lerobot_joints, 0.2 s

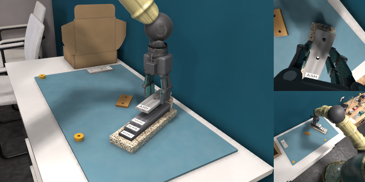R joints 132 -4 -37 105 44 -40 131, 687 -512 115, 3 -6 -100, -17 -98 5, 49. Torso joints 599. Base. Camera -57 -766 515, 82 37 -45, 43 -90 5
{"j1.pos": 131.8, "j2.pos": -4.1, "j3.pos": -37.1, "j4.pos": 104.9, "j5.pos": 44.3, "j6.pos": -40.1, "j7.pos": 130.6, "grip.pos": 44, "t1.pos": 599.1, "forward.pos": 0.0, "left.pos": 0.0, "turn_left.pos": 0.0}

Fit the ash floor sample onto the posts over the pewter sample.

{"j1.pos": 131.6, "j2.pos": -4.0, "j3.pos": -36.8, "j4.pos": 105.0, "j5.pos": 44.5, "j6.pos": -39.6, "j7.pos": 130.5, "grip.pos": 34, "t1.pos": 599.1, "forward.pos": 0.3, "left.pos": 0.0, "turn_left.pos": 0.0}
